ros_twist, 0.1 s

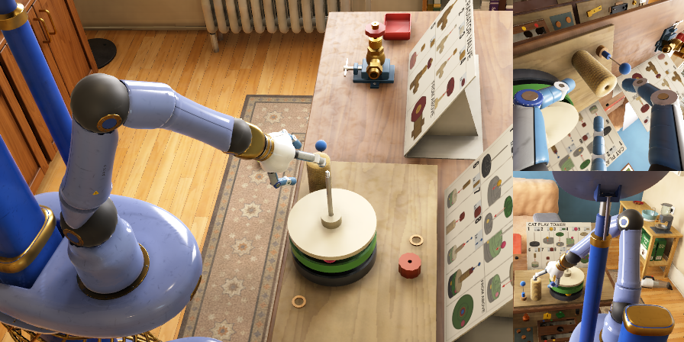R 372 340 163, 34 54 -77, 41 65 64, 77, tips 0 -47 146, 40 24 147, -40 24 147. Base. Camera 796 -711 1311, -32 62 -71, 93 33 -13

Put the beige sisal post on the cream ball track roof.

twist: {linear: {x: -0.004, y: 0.014, z: -0.001}, angular: {x: 0.03, y: 0.00, z: 0.04}}
gripper: {position: 0.078}
thumb: {thumb_x: 0.000, thumb_y: 0.000, thumb_z: 0.000}
index: {index_x: 0.000, index_y: 0.000, index_z: 0.000}
middle: {middle_x: 0.000, middle_y: 0.000, middle_z: 0.000}
cmd_vel: {linear: {x: 0.000, y: 0.000}, angular: {z: 0.00}}
